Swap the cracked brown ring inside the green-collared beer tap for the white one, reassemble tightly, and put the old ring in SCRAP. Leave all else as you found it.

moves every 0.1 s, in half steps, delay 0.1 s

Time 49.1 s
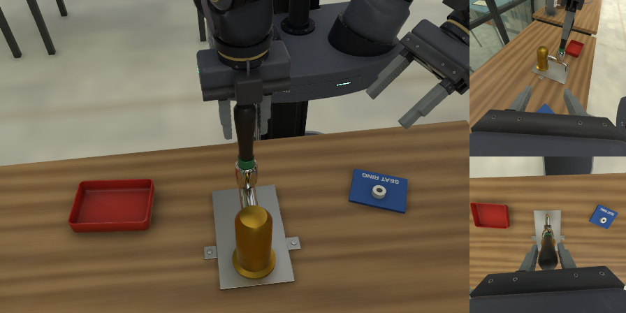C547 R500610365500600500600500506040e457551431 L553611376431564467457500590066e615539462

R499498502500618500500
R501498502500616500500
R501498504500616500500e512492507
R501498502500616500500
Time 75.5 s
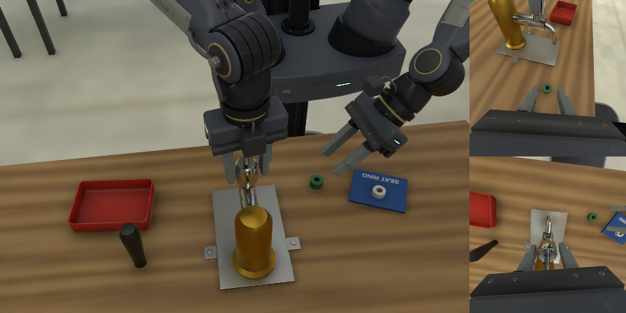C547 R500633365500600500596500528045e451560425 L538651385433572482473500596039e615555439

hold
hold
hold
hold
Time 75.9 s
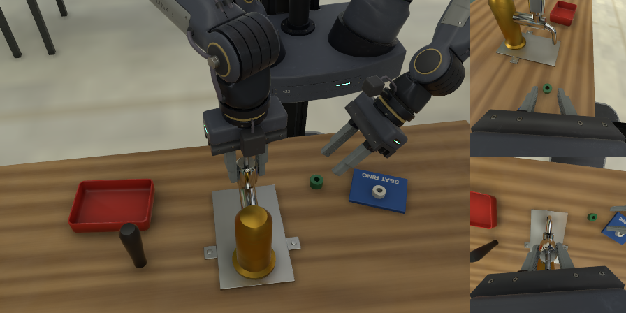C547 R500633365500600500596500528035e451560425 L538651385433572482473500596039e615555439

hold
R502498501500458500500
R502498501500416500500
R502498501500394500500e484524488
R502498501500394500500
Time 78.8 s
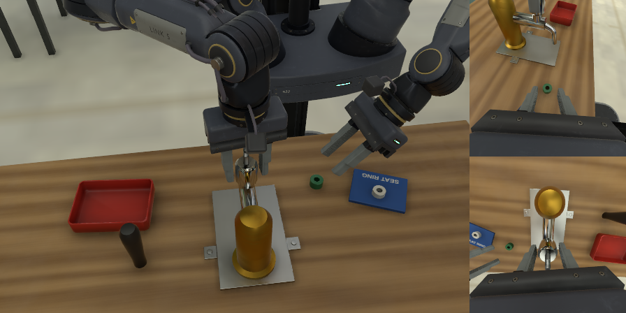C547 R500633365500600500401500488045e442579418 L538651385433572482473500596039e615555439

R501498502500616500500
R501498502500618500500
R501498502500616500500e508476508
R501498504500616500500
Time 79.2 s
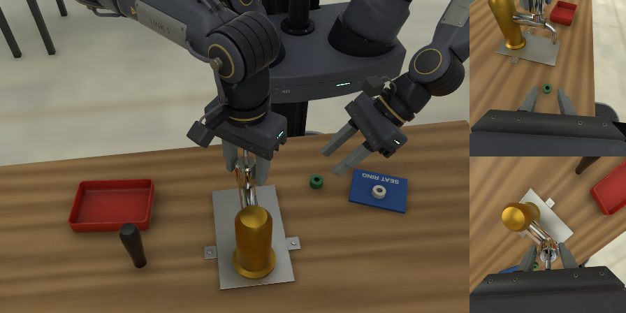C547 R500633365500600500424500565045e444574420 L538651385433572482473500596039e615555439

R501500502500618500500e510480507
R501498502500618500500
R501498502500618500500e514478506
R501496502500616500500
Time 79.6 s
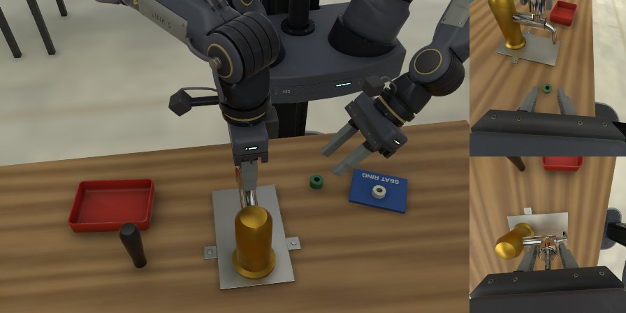C547 R500633365500600500497500600045e446569422 L538651385433572482473500596039e615555439

R501498502500616500500
R501498502500618500500e516480506
R501498502500618500500
R501500502500616500500
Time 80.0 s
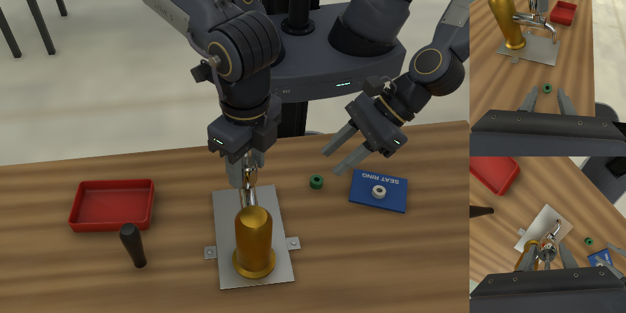C547 R500633365500600500573500569045e449563424 L538651385433572482473500596039e615555439

R501498502500616500500e516480506
R501498504500616500500
R501498502500616500500
R501498502500616500500e518484505
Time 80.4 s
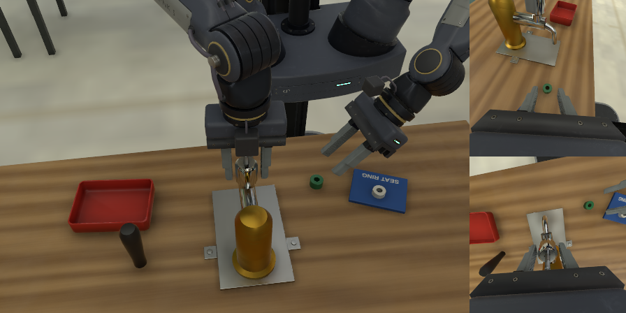C547 R500633365500600500600500492045e453559425 L538651385433572482473500596039e615555439

R501498502499616498500
R501498502500618500500
R501498504500616500500e518484505
R501498502500618500500
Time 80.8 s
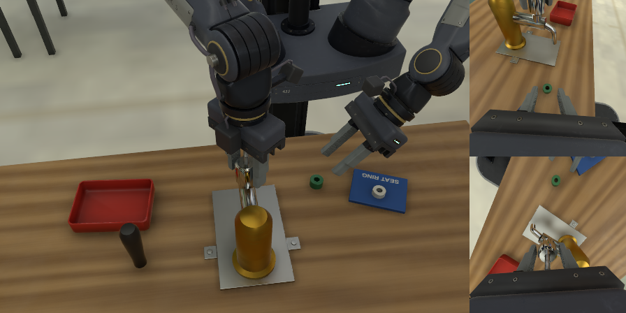C547 R500633365500600500561500421045e457555427 L538651385433572482473500596039e615555439

R501498502500616500500
R502498501500616500500e518488505
R501498502500614500500
R499498502500608500500
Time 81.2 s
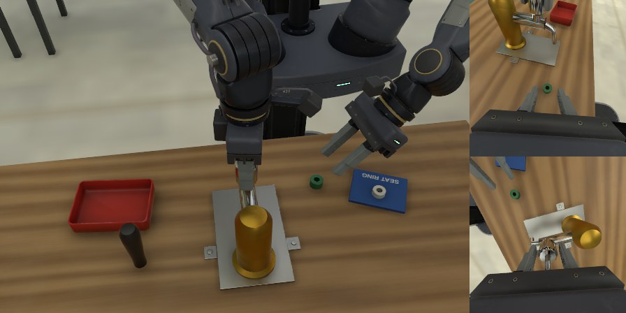C547 R500633365500600500493500400045e461551429 L538651385433572482473500596039e615555439

R501498502498568501500
R501498502498528501500
hold
R501498502500500500480
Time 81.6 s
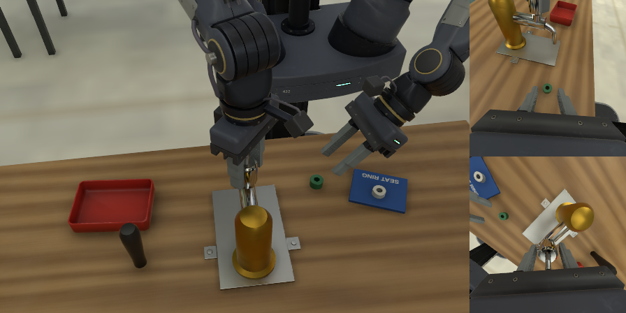C547 R500633365500600500444500417045e463549430 L538651385433572482473500596039e615555439

hold
hold
hold
hold
hold
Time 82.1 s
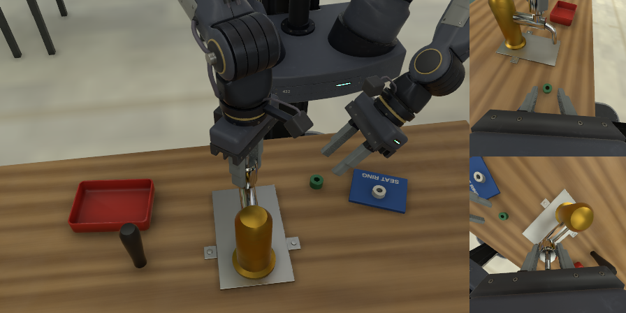C547 R500633365500600500444500417035e463549430 L538651385433572482473500596039e615555439

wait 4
R501500504
hold
hold
R501500504500452500500
R501500504500406500500e481516491
R501500504500384500500
R501500502500384500500
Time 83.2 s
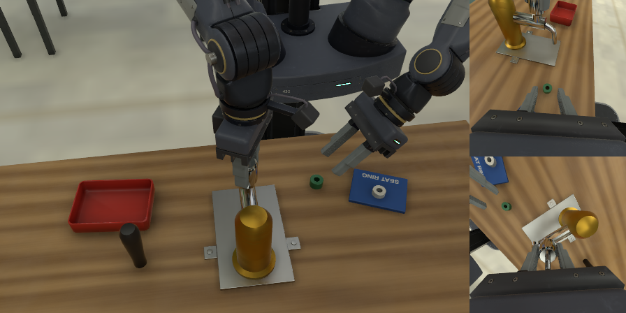C547 R500633365500600500463500407035e462550429 L538651385433572482473500596039e615555439

R501500502500382500500e478520489
R501500502500382500500
R501500502500382500500
R501500502500382500500e480522489
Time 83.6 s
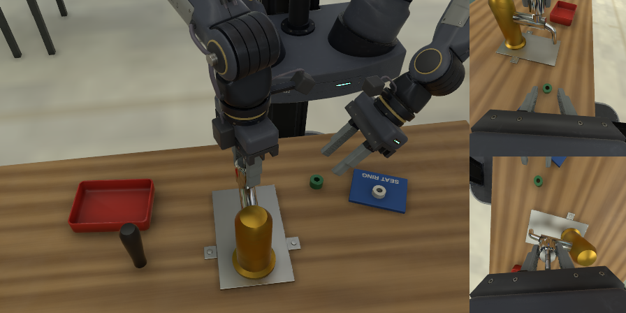C547 R500633365500600500552500415035e457554428 L538651385433572481473500596039e615555439

R501500502500382500500
R501500502500382500500
R501500502500382500500e480524487
R501500502500382500500
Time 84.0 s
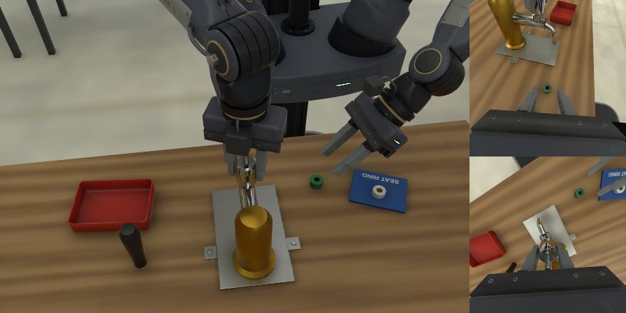C547 R500633365500600500598500481035e454557426 L538651385433572482473500596039e615555439

R501500502500384500500
R502500501500384500500e484528488
R502500501500384500500
R502500501500384500500
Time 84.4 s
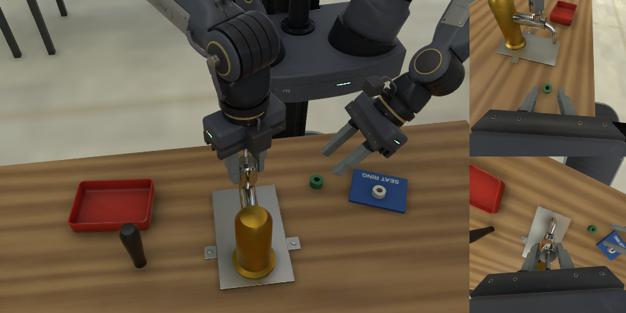C547 R500633365500600500579500561035e450562424 L538651385433572481473500596039e615555439

R502500501500384500500e484528488
R502500501500382500500
R502500501500382500500
R503500503500384500500e486530487
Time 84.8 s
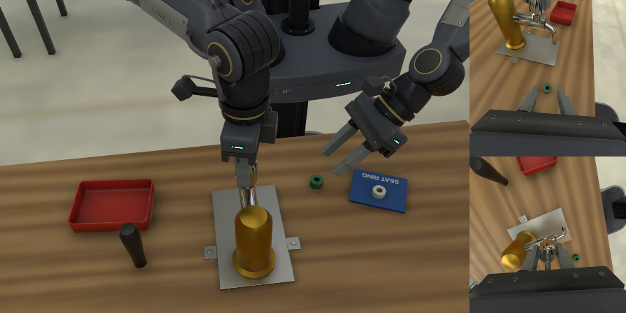C547 R500633365500600500508500600035e447567422 L538651385433572482473500596039e615555439

R503500503500382500500
R503500503500380500500
R503500503499382498500e490530488
R503500503500384500500
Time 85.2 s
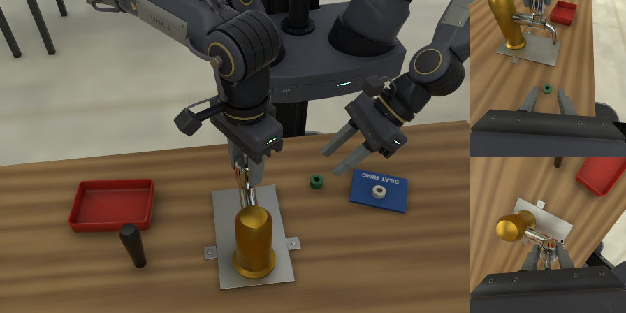C547 R500633365500600500432500573035e445572420 L538651385433572482473500596039e615555439

R501500504500384500500e490532488
R501500504500384500500
R501500504500384500500
R501500504500390500510e493528491
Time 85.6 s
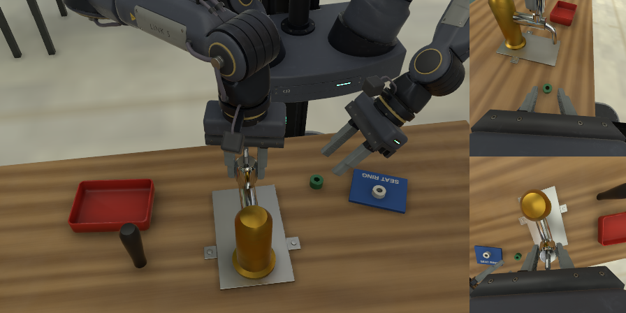C547 R500633365500600500400500499035e443578418 L538651385433572481473500596039e615555439

R501500504500430500500
R501500504500472500500
hold
R501500502500508500500
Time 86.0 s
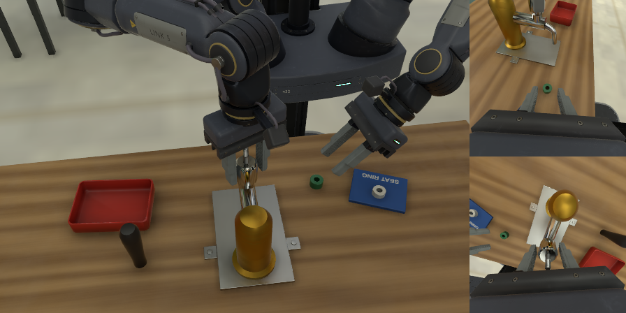C547 R500633365500600500414500449045e442581417 L538651385433572482473500596039e615555439

R501498502500548500500
R501498502500590500500e505482505
R501496502500612500500
R501498502500614500500e506480507
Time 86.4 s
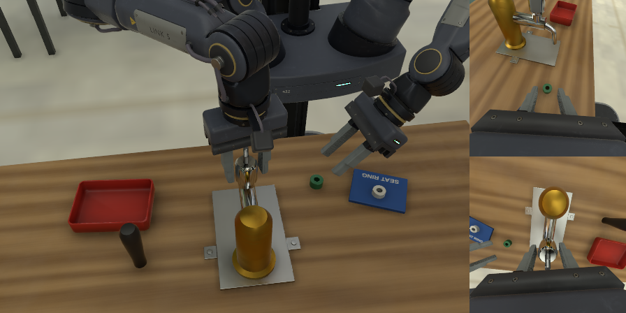C547 R500633365500600500402500479045e442579418 L538651385433572482473500596039e615555439

R502498501500616500500
R502498501500616500500
R501498502500618500500e508476508
R501498502500614500500
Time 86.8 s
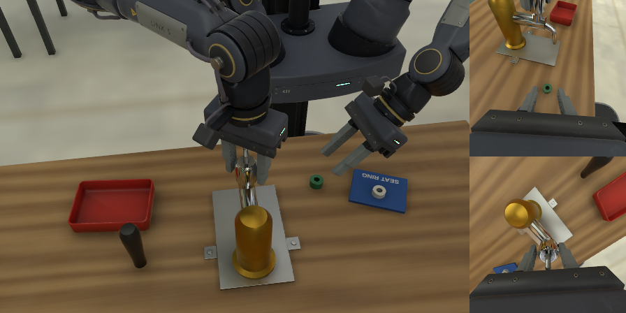C547 R500633365500600500413500549045e444574420 L538651385433572482473500596039e615555439

R501500502500618500500e510478507
R501498502500618500500
R501498504500618500500e513478509
R501496502500614500500
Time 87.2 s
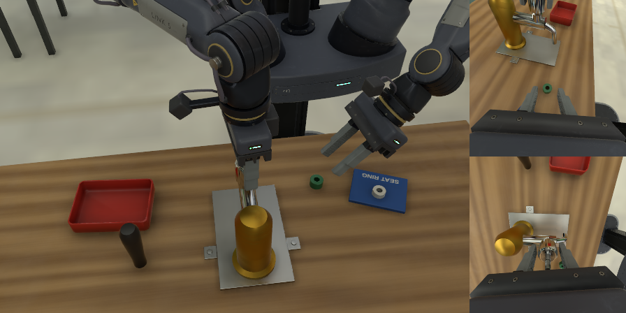C547 R500633365500600500488500599045e446569422 L538651385433572482473500596039e615555439

R501498502500616500500e514480506
R501498502500616500500
R501498502500616500500
R501498502500616500500e516480506
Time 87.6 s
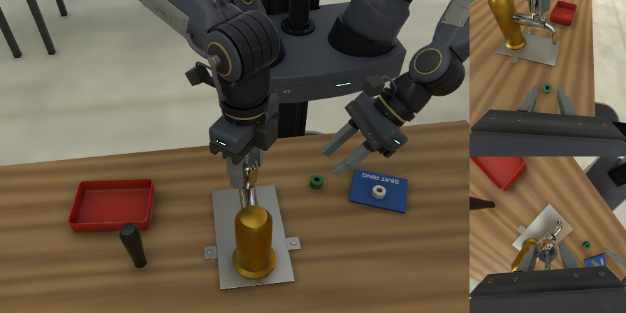C547 R500633365500600500565500576045e449564424 L538651385433572482473500596039e615555439

R501498502500616500500
R501500504500616500500
R501498502500618500500e518482505
R501498502500618500500
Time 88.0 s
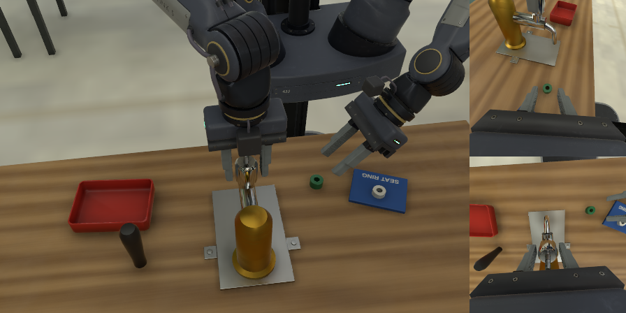C547 R500633365500600500600500503045e453559426 L538651385433572482473500596039e615555439

R501498502500616500500
R501496502500616500500e518484505
R501498502500616500500
R501498502500618500500
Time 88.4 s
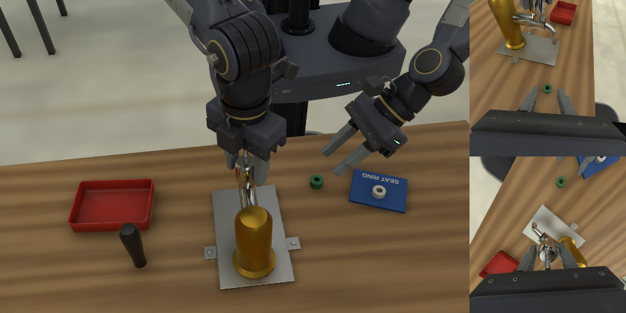C547 R500633365500600500569500428045e456555427 L538651385433572482473500596039e615555439

R501498504500616500500e518486505
R501498502500614500500
R501500502500614500500
R501498502498610501500
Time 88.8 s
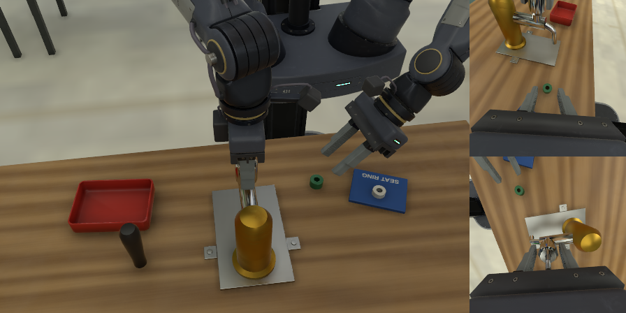C547 R500633365500600500493500400045e460552429 L538651385433572482473500596039e615555439

R501498502498572501500
R501498502500528500500e499502498
hold
R501498502500500500480
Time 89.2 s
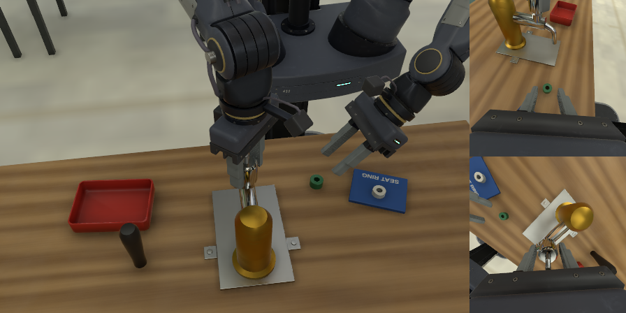C547 R500633365500600500444500417045e463549430 L538651385433572482473500596039e615555439

hold
hold
hold
hold
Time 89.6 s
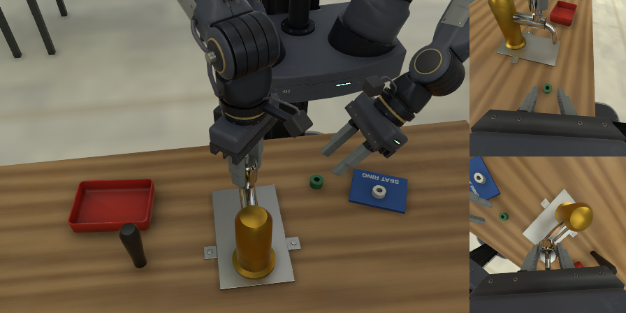C547 R500633365500600500443500418035e463550430 L538651385433572482473500596039e615555439

hold
R501498504500454500500
R501496504500408500500
R501496504500386500500e481516491
R501494502500386500500
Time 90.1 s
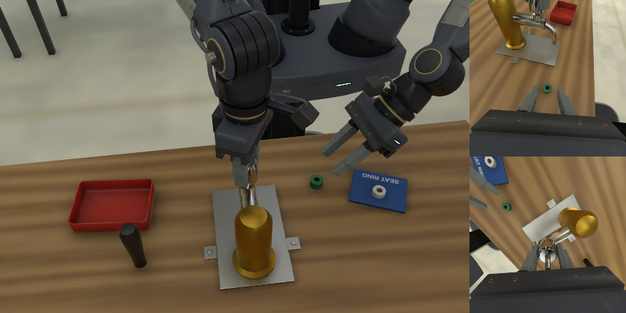C547 R500633365500600500472500404035e462550429 L538651385433572482473500596039e615555439

R501492502500386500500
R501492502500386500500e481518491
R501492502500384500500e478520489
R501492502500384500500e480520489
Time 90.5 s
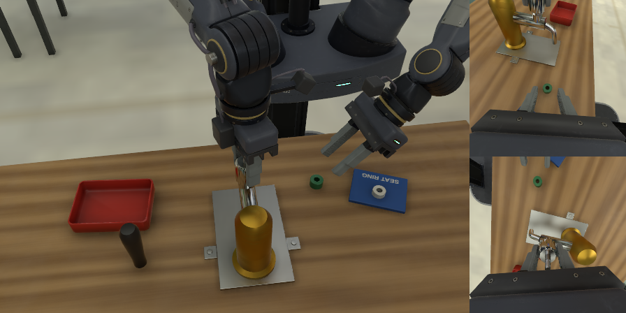C547 R500633365500600500551500414035e458554428 L538651385433572482473500596039e615555439

R501492502498384501500e483520490
R501492502498386501500e483520490
R501492502500384500500e485520490
R501492502500384500500e485520490
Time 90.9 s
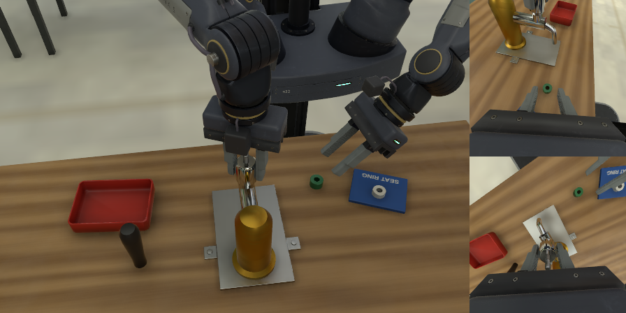C547 R500632365500600500595500469035e453558426 L538651385433572482473500596039e615555439

R501492502498382501500e485522490
R501492502500384500500e485524490
R502492501500386500500e487524489
R502492501500384500500e487524489
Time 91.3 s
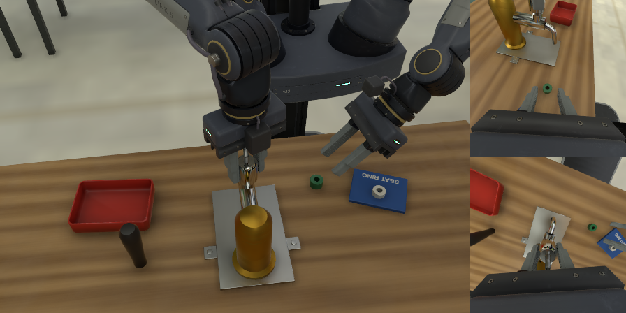C547 R500632365500600500582500558035e450562424 L538651385433572482473500596039e615555439

R502492501500386500500e487524489
R502492501500384500500e487524489
R503492503500386500500e489524489
R503492503500384500500e489526491
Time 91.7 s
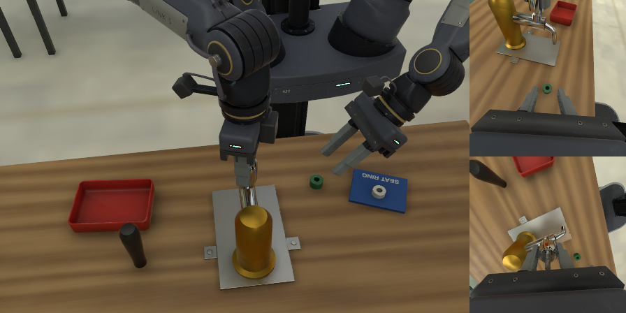C547 R500632365500600500513500599035e447567422 L538651385433572482473500596039e615555439

R503492503500384500500e491526490
R503492503500386500500e491526490
R503492503500386500500e491526490
R501492504500382500500e493526490
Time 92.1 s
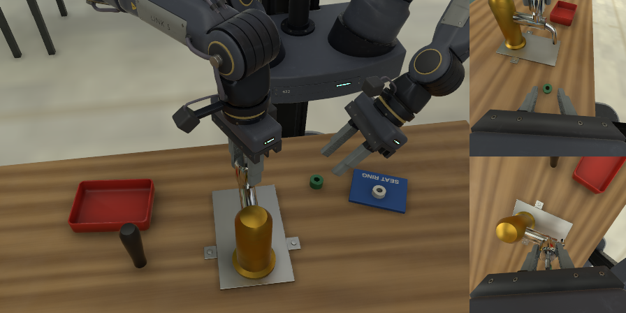C547 R500632365500600500436500577035e444573420 L538651385433572482473500596039e615555439

R501492504500382500500e493524490
R501492504500382500500e495524489
R501492504500386500500e497524488
R501492504500394500500e497522490
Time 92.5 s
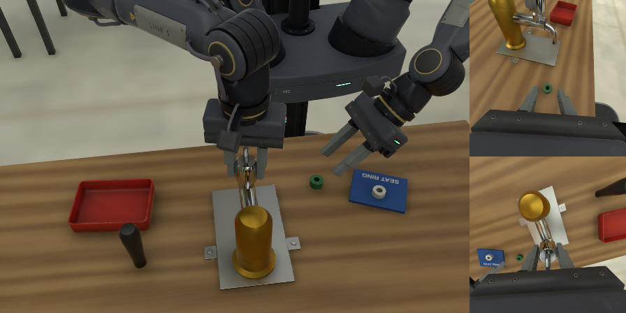C547 R500632365500600500401500514035e443578418 L538651385433572482473500596039e615555439

R501492504500430500500
R501500502500472500500
hold
hold
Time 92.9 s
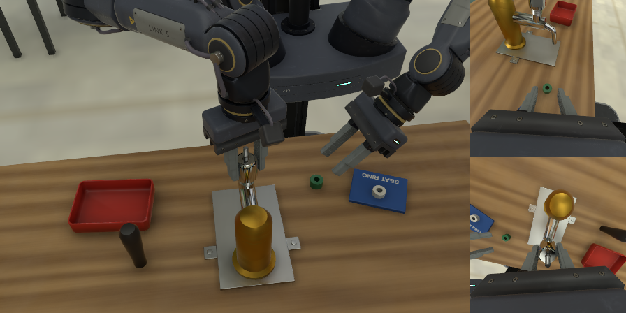C547 R500631365500600500411500455035e442580417 L538651385433572482473500596039e615555439

R501486504
R501470504 L500496500
R501450502 L493490498
R501434502 L481480493498496501500
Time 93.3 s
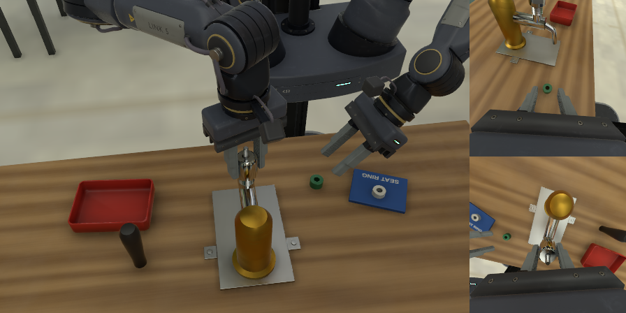C547 R500630365500600500411500454035e442579418 L538651385433572482473500596039e615555439

R501428502e517476501 L464464481498494501500
R499428502500502500500e517478501 L446446471500490500500
R486440496500510500500 L435436466500490500500
R468452488500522500500 L428430464500488500500
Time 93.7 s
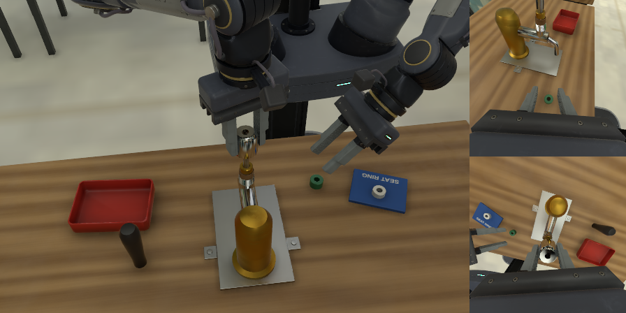C547 R500615365500600500411500455035e445574419 L531644381434572479469500595039e608551440

R449472479500530500500 L430430464500488500500
R432482471500536500500 L429428462500488500500
R422492468501538502500 L429430462498488501500
R420496466501538502500e488508503 L429430462498488501500
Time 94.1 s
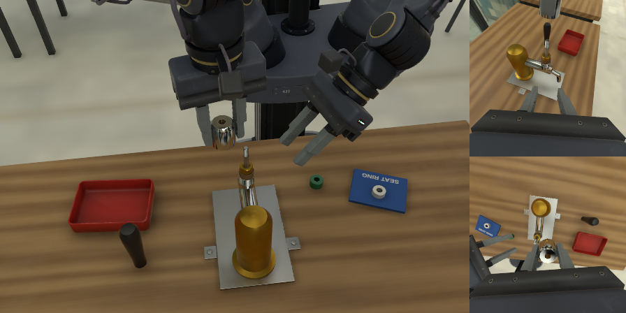C547 R492609361501600500405500470035e445571421 L518632374435572474463499593039e593546443

R422498468498538501500e488512501 L435436466500488500500
R423500469500538500500 L442442470500490500500
R423504469501538502500 L459458480498492501500
R427504468501536502500 L475470486
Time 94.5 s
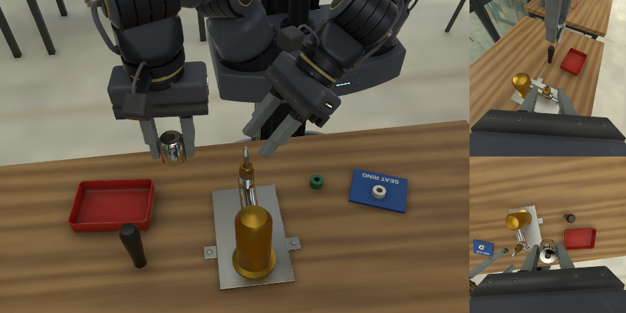C547 R473608353501600500400501501035e443572422 L502617366438572469454500589039e578545445

R431504469498534501500
R439504473498530501500 L500496500500500500500
R453502482498524501500
R472502489500514500500
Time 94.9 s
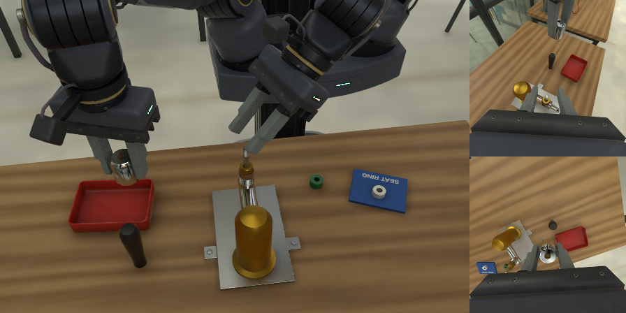C547 R460610347501600500403501522035e443574420 L499614364439572467453500588039e575545446

R487500497501506502500
R496498501
hold
R503496503498500501500
